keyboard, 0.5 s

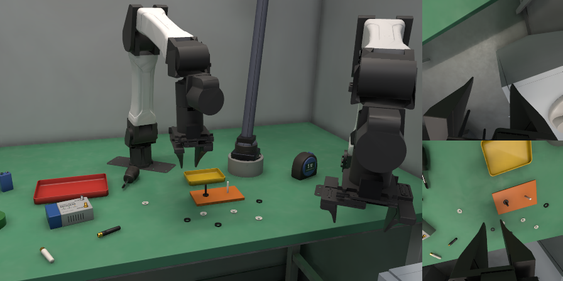R -50 343 863, 2 100 -2, 98 -1 19, 30. L 247 331 584, -1 100 2, 94 2 -33, 75. Camera 443, 0 32 95, 100 -1 0

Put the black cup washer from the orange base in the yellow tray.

R> d43 f32 w19 k1 q6 l1
